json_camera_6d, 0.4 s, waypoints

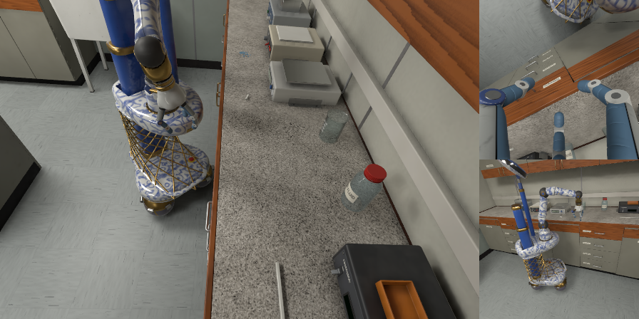R -186 -124 841, 17 60 79, 84 -51 20, 74, tips 0 -51 147, 36 21 147, -36 21 147. Camera 1402, 8 -65 -75
{"arm": {"position": [-0.186, -0.124, 0.841], "rotation": [-0.518, -0.624, 0.585, 0.839, -0.505, 0.204], "gripper": 0.074, "thumb": [0.000, -0.051, 0.147], "index": [0.036, 0.021, 0.147], "middle": [-0.036, 0.021, 0.147]}}

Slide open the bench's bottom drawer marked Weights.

{"arm": {"position": [-0.193, -0.031, 0.879], "rotation": [-0.422, -0.638, 0.644, 0.861, -0.504, 0.065], "gripper": 0.048, "thumb": [0.000, -0.034, 0.147], "index": [0.025, 0.014, 0.147], "middle": [-0.025, 0.014, 0.147]}}
